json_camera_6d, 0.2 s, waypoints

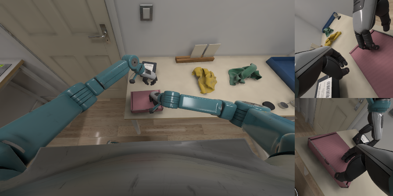R 39 40 625, -5 57 82, -33 -79 52, 49, tips 15 15 124, 21 79 125, 4 79 125. L 12 -98 672, -4 40 91, -99 9 -9, 11, tips 16 -38 121, 20 -62 124, 4 -66 124. Base. Camera 626, 0 -50 -86
{"right": {"position": [0.039, 0.040, 0.625], "rotation": [-0.943, 0.242, -0.230, -0.330, -0.785, 0.524], "gripper": 0.049, "thumb": [0.015, 0.015, 0.124], "index": [0.021, 0.079, 0.125], "middle": [0.004, 0.079, 0.125]}, "left": {"position": [0.012, -0.098, 0.672], "rotation": [0.114, 0.911, -0.397, -0.993, 0.086, -0.086], "gripper": 0.011, "thumb": [0.016, -0.038, 0.121], "index": [0.020, -0.062, 0.124], "middle": [0.004, -0.066, 0.124]}, "base": [0.000, 0.000, 0.000]}

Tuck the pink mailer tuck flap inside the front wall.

{"right": {"position": [0.039, 0.041, 0.627], "rotation": [-0.943, 0.241, -0.231, -0.330, -0.777, 0.537], "gripper": 0.052, "thumb": [0.015, 0.015, 0.124], "index": [0.021, 0.079, 0.125], "middle": [0.004, 0.083, 0.126]}, "left": {"position": [0.011, -0.101, 0.670], "rotation": [0.090, 0.918, -0.385, -0.994, 0.062, -0.086], "gripper": 0.034, "thumb": [0.015, -0.022, 0.124], "index": [0.021, -0.071, 0.126], "middle": [0.004, -0.071, 0.125]}, "base": [0.000, 0.000, 0.000]}
